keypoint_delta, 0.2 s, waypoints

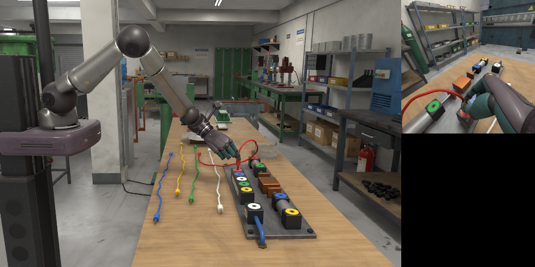R 137 340 1103, 62 76 18, 35 -6 -93, 0, tips 16 36 125, 17 54 126, 6 45 64, -10 43 57, -22 41 52. Base. Camera 450, 0 22 97, 100 -1 0

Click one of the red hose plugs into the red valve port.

R500499500498501499498501499t500514496i502488496m500500499r500500499l500500500 B500500500
